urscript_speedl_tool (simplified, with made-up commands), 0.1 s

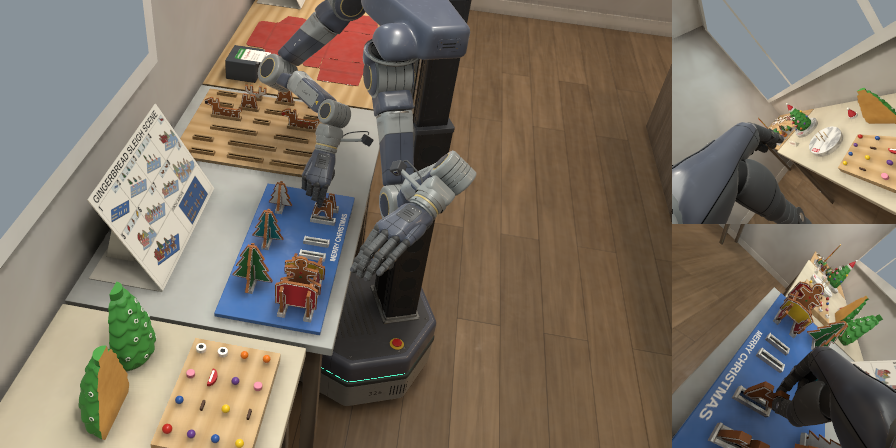R 37 1241 1509, -7 100 -2, -22 -3 -98, 0, tips 15 38 125, 16 56 126, 7 44 68, -10 41 60, -21 40 55. L 134 960 981, -32 88 -35, 60 48 64, 96, tips 15 12 123, 21 -106 124, 4 -106 125, -13 -107 122, -28 -104 102. Base. Camera 2128, 4 66 75, 100 -6 0

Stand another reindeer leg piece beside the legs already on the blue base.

right: speedl(in_tool([0.005, -0.006, 0.027, 0.06, -0.04, 0.00]), a=5)
right: rq_move(255)
right: set_thumb([0.000, 0.000, 0.000])
right: set_index([0.000, 0.000, 0.000])
right: set_middle([0.000, 0.000, 0.000])
right: set_ring([0.000, 0.000, 0.000])
right: set_little([0.000, 0.000, 0.000])
left: speedl(in_tool([0.000, 0.000, 0.000, 0.00, 0.00, 0.00]), a=5)
left: rq_move(0)
left: set_thumb([0.000, 0.000, 0.000])
left: set_index([0.000, 0.000, 0.000])
left: set_middle([0.000, 0.000, 0.000])
left: set_ring([0.000, 0.000, 0.000])
left: set_little([0.000, 0.000, 0.000])
set_base([0.000, 0.000, 0.00])
